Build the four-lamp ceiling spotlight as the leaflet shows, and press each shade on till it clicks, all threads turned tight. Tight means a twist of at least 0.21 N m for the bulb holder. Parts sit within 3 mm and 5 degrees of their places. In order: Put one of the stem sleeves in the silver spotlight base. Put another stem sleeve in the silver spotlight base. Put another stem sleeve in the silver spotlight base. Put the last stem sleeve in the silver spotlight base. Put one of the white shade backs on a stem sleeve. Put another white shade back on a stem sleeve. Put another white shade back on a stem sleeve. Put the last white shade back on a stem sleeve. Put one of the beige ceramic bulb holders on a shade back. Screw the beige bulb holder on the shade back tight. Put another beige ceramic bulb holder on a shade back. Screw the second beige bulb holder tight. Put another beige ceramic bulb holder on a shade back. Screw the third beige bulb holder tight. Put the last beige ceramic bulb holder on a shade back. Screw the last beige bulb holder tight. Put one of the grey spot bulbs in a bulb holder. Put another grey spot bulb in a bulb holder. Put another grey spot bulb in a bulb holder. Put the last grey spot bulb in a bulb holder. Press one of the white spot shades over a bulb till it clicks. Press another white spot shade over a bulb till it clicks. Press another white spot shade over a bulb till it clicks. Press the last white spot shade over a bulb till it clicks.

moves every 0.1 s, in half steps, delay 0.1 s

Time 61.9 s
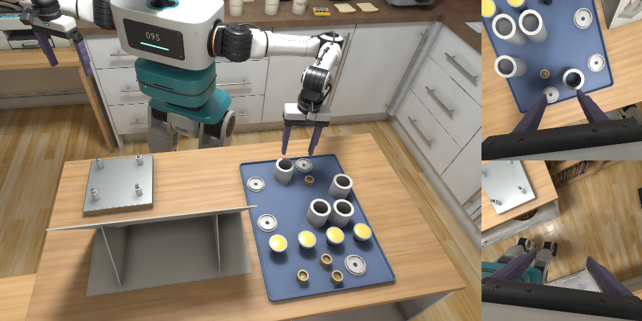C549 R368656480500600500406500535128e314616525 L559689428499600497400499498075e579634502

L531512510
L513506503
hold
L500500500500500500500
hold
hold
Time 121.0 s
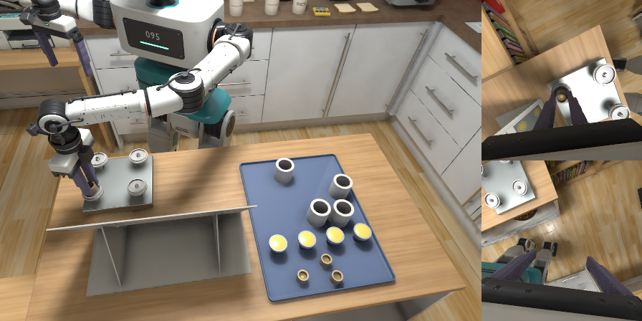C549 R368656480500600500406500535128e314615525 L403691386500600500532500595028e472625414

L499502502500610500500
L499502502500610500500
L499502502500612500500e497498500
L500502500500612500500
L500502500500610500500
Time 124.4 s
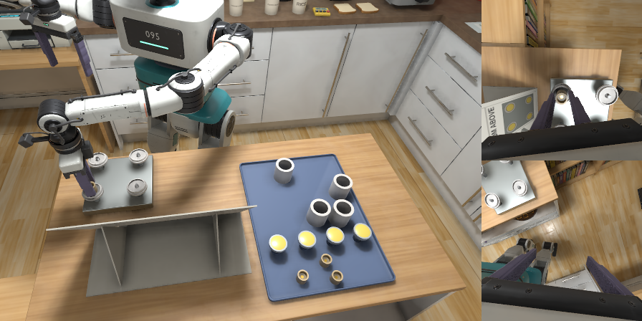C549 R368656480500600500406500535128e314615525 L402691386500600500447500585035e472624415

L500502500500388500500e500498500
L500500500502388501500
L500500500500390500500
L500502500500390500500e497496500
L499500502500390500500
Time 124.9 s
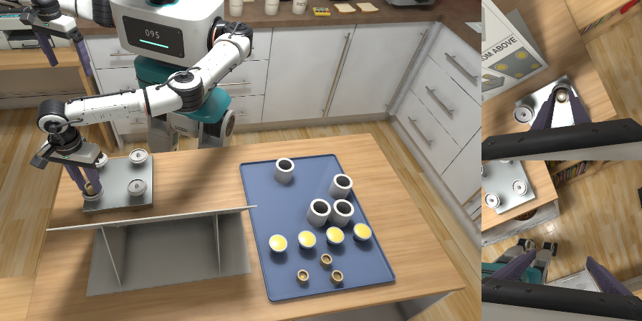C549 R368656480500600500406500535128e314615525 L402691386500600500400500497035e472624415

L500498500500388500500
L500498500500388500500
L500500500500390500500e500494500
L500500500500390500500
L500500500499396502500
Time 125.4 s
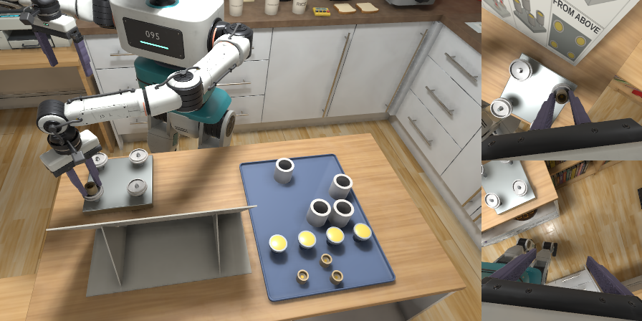C549 R368656480500600500406500535128e314615525 L402691386500600500452501412035e472623415

L500502500500436500500
L501500498500478500500
hold
L500500500500500500485
hold
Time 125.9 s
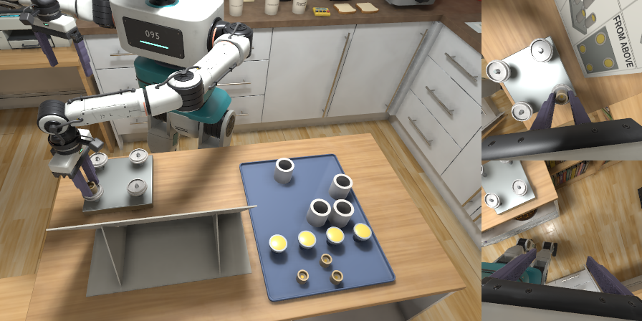C549 R368656480500600500406500535128e314615525 L403691386500600500490500401035e472624415

hold
hold
hold
hold
L500500500500508500500
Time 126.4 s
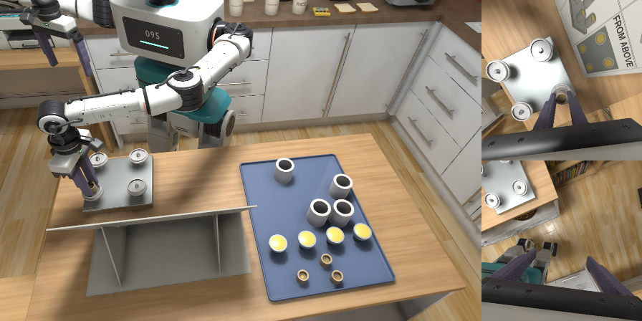C549 R368656480500600500406500535128e314615525 L402691386500600500490500401028e472624415

L500500500500546500500
L500500500500588500500e502496501
L500500500500608500500
L500500500500610500500
L500500500500610500500
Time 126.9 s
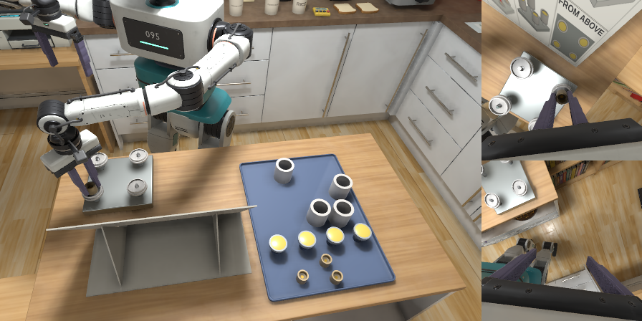C549 R368656480500600500406500535128e314615525 L402691386500600500424500435028e472624415

L500500500500612500500e500498500
L500500500500612500500
L500500500500610500500
L500500500502610501500
L500500500502612501500e503498500
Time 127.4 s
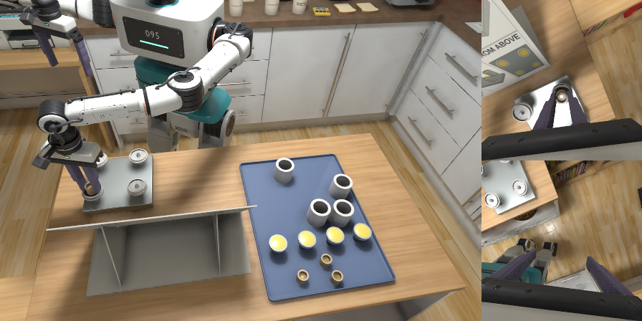C549 R368656480500600500406500535128e314615525 L403691386500600500405500532028e472625415

L500500500500612500500
L500500500500610500500
L500500500500610500500
L500500500500612500500e500496500
L500500500500612500500
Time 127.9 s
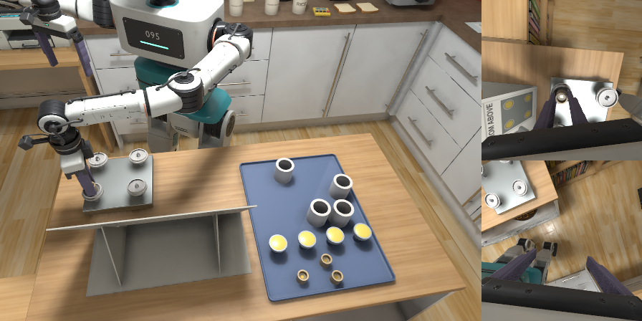C549 R368656480500600500406500535128e314615525 L403691386500600500481500598028e472624415

L500500500502610501500
L500500500502610501500
L500500500500612500500
L499500502500610500500e497494500
L499500502500610500500
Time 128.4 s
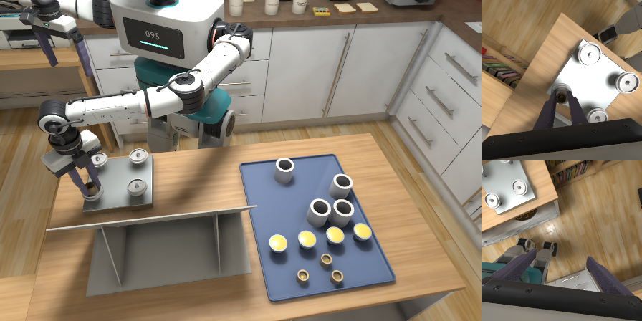C549 R368656480500600500406500535128e314615525 L403691386500600500575500566028e472625414

L500500500500612500500
L500500500500612500500
L500500500500610500500
L500500500500610500500e500496500
L500500500500612500500
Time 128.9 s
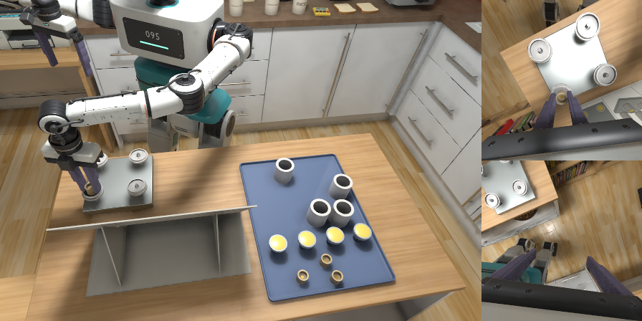C549 R368656480500600500406500535128e314615525 L402691386500600500595500469028e472625414

L500500500500604500510
L500500500500564500507
L500500500500522500500
hold
L500500500500500500500
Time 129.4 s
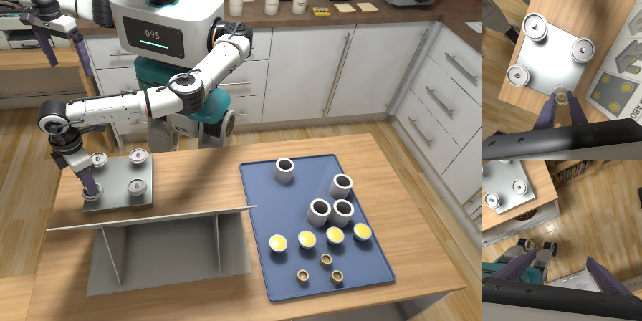C549 R368656480500600500406500535128e314615525 L402691386500600500568500427038e472626414

hold
hold
hold
L500498500500454500500
L500498500500408500500e497492500
L500500500500390500500
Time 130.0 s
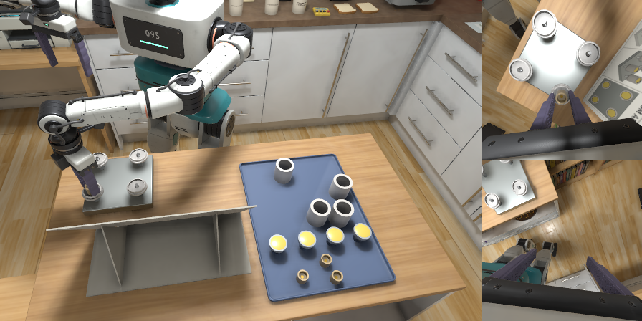C549 R368656480500600500406500535128e314615525 L402691386500600500588500453035e472625414

L500500500500388500500
L500502500500388500500
L500502500501390498500e497498503
L500500500500390500500
L500498500500390500500
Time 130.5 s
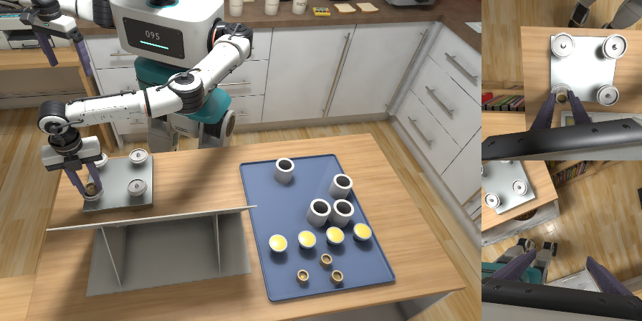C549 R368656480500600500406500535128e314615525 L402691386500600500585500553035e472625415

L502500501500390500500
L500500500500388500500e497494500
L500500500500388500500
L500500500500390500500
L500500500500390500500
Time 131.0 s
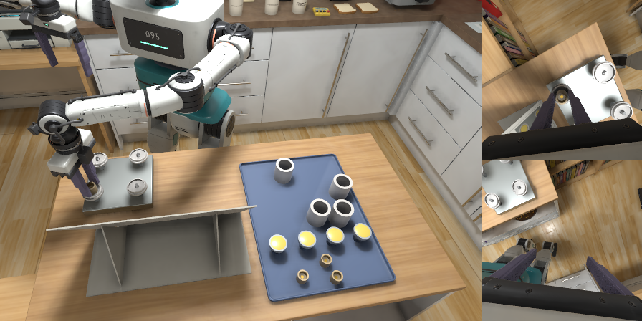C549 R368656480500600500406500535128e314615525 L402691386500600500497500600035e472625414

L500500500500388500500e497498500
L499500502500388500500
L500500500500390500500e502494501
L500502500502390501500
L500500500502390501500
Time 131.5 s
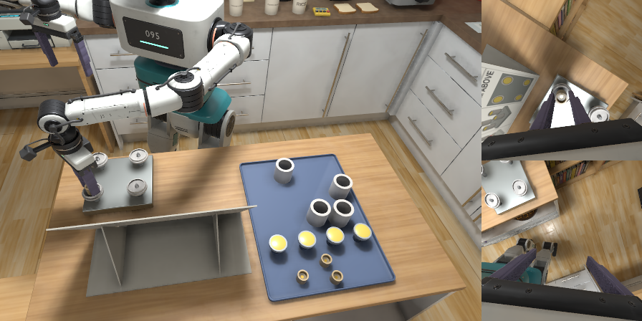C549 R368656480500600500406500535128e314615525 L402691386500600500412500547035e472624415

L500500500500390500500e502494501
L500500500500388500500
L500498500500388500500
L500500500500390500500
L500500500500390500500
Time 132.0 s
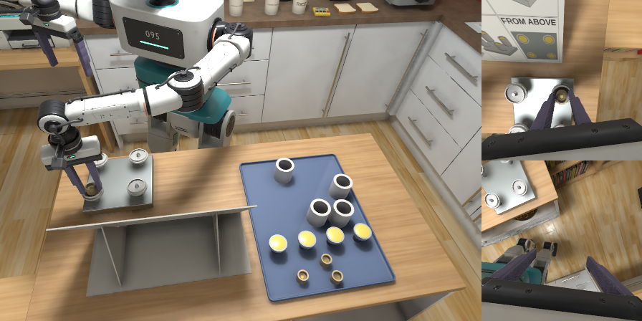C549 R368656480500600500406500535128e314615525 L402691386500600500415500447035e472624415

L500500500500390500500e502492501
L500500500500390500500
L500498500500396500500
L500500500500434500500
L500502500
